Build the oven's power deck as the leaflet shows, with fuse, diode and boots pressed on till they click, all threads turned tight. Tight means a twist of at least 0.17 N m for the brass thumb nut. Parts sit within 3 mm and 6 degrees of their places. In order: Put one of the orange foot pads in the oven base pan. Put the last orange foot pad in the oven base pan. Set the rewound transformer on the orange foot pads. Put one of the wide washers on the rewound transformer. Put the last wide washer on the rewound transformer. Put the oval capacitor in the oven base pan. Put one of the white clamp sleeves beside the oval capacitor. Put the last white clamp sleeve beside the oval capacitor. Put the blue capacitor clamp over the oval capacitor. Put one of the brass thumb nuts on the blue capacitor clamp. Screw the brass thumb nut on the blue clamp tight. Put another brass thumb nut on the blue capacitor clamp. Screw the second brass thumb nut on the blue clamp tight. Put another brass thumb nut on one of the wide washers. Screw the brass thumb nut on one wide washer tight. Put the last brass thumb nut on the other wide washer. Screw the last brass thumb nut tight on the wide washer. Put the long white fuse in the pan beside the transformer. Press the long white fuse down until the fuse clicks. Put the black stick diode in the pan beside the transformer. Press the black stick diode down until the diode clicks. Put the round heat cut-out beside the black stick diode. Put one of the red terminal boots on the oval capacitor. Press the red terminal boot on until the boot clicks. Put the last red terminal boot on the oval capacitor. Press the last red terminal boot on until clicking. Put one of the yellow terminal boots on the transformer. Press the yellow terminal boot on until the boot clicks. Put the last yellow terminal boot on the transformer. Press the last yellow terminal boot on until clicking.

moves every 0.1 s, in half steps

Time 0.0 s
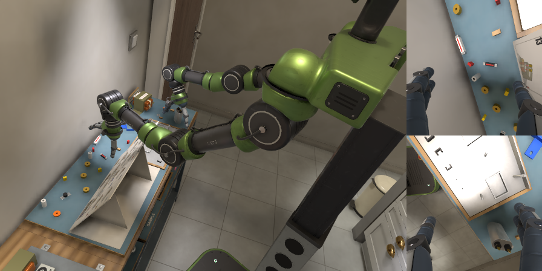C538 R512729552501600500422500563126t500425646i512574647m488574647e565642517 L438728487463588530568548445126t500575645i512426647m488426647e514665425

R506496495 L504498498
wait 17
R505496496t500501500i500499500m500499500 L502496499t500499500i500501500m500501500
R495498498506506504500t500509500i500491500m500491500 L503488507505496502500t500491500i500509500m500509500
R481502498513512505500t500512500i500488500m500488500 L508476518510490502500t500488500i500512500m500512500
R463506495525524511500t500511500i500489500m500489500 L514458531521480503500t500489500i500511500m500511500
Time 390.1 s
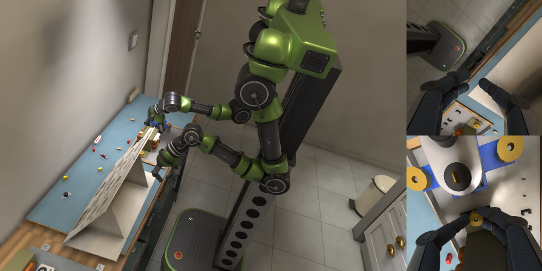C538 R488748538500600500590500457012t500485642i512513645m488516645e587700549 L508725445500600501407500464014t500516645i512485646m488485647e607687432

Rt500509496i500493497m500492497
Rt500499500i500501500m500501500
Rt500498500i500502500m500502500
Rt500497500i500503500m500502500
Rm500502500
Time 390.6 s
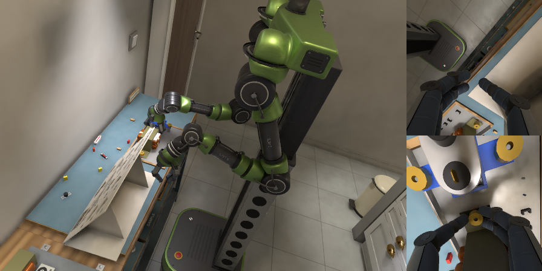C538 R487748538500600500590500456018t500482643i512516646m488519646e587700549 L508725444500600501407500464014t500516645i512485646m488485647e607687432

hold
Rt500501500
R502500500500498500500
R502500500500480500500
R502500498500462500500t500501500
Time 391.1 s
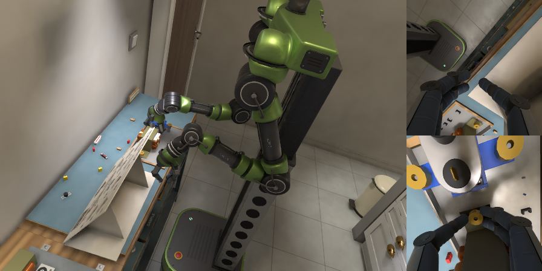C538 R487748537500600500591500458019t500482643i512518646m488520646e587700549 L508726444500600501407500464014t500516645i512485646m488485647e607687432

R500498498500452500500i500499499
R500498498500452502500t500498503i500502501m500497501
R500498500500466502500t500494503
Rt500495502i500502501m500496500
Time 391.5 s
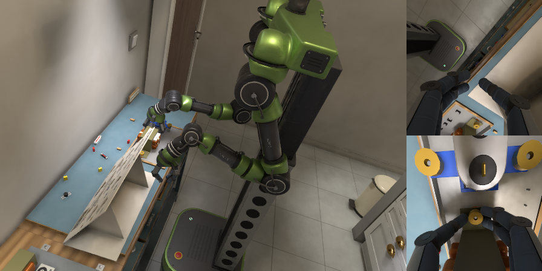C538 R487748537500600500598500481022t500480645i512519646m488519647e589700549 L508726444500600501407500464014t500516645i512485646m488485647e607687432

Rm500495500
R502500500m500495500
Rm500499500
Rt500515494i500488496m500489495
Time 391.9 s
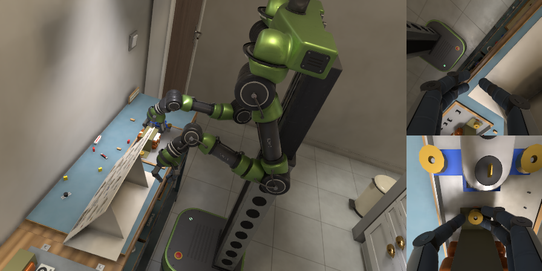C538 R487748537500600500599500484024t500477645i512520647m488516647e590700549 L508725444500600501407500464014t500516645i512485646m488485647e607687432

Rt500530486i500477491m500478490
Rt500537478i500470485m500470484
Rt500530482i500474487m500473486
Rt500525487i500478490m500476489
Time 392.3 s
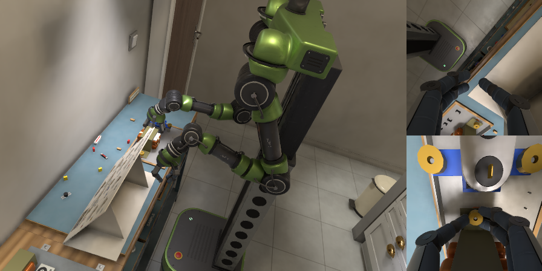C538 R487748537500600500599500484012t500485642i512515645m488513646e590700549 L508726444500600501407500464014t500516645i512485646m488485647e607687432

Rt500522490i500481492m500479490
R500498500500504500500
R500498500500522500500
R500498500500544500500
R500498500500556500500t500524488i500479491m500477489
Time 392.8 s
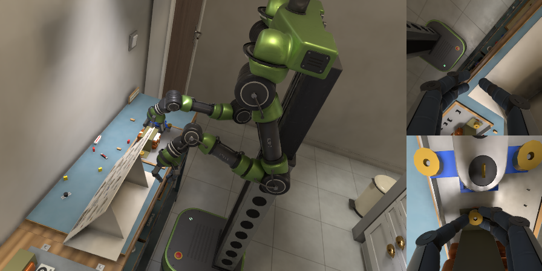C538 R487748537500600500597500476013t500484643i512515645m488513646e589700549 L508725444500600501407500464014t500516645i512485646m488485647e607687432

R500498502500556502500
R502498502500542502500m500479490
Rt500527485i500475488m500477488
R502498502t500530482i500473486m500474486
